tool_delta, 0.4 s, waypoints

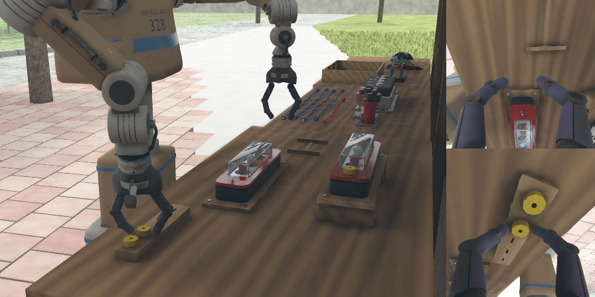R -158 437 941, 2 96 28, -100 0 5, 37, tips 0 -27 146, 0 27 146. L 175 346 1557, 0 100 -1, 93 0 -36, 44, tips 0 33 146, 0 -28 147. Base. Camera 476, 0 28 96, 100 0 0

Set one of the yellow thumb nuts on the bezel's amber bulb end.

R500500500500500500472t500511499i500487500 L500500500500500500486t500491498i500508498 B500500500
